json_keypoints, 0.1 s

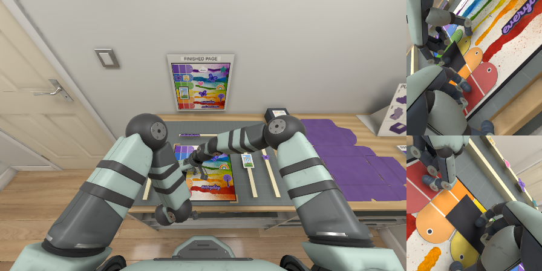R 444 78 20, 0 -5 -100, 7 100 -5, 39, tips 13 4 97, 13 74 97, 5 36 62, -8 34 55. L 323 99 12, -6 -1 -100, -100 -4 6, 31, tips 13 -9 92, 13 -69 91, 5 -37 62, -9 -34 55. Base. Head 0 50. Camera 130 -1 682, 65 0 -76, 0 -100 0
{"right": {"points": [444.5, 84.2, 140.2, 442.3, 48.4, 22.0, 446.2, 107.0, 18.8], "thumb": [12.7, 3.6, 97.1], "index": [12.8, 73.7, 97.0], "middle": [5.3, 36.1, 61.8], "ring": [-8.3, 33.8, 55.0]}, "left": {"points": [330.4, 100.3, 132.1, 297.3, 97.8, 13.9, 348.7, 99.8, 10.7], "thumb": [13.0, -8.8, 92.0], "index": [12.8, -69.2, 91.0], "middle": [5.4, -36.7, 61.7], "ring": [-8.6, -33.6, 54.8]}, "base": [0.0, 0.0, 0.000], "head": [-0.002, 0.868]}

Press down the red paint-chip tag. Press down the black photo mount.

{"right": {"points": [445.8, 82.0, 146.1, 443.2, 47.3, 27.4, 447.5, 106.6, 24.9], "thumb": [12.6, 4.5, 96.0], "index": [12.6, 74.0, 96.4], "middle": [5.3, 36.2, 61.9], "ring": [-8.3, 33.8, 55.2]}, "left": {"points": [328.8, 102.0, 137.1, 296.9, 99.5, 18.6, 348.5, 101.6, 15.9], "thumb": [12.9, -8.8, 92.0], "index": [12.8, -69.7, 92.1], "middle": [5.4, -36.7, 62.1], "ring": [-8.6, -33.9, 54.6]}, "base": [0.2, 0.0, 0.000]}
